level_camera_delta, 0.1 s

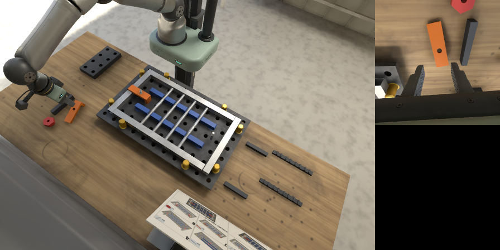R -424 705 484, 10 97 24, -89 -3 46, 44. Base. Camera 807, 6 87 49, 100 -7 0

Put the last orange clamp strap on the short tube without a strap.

R492520500501489497500 B500500500
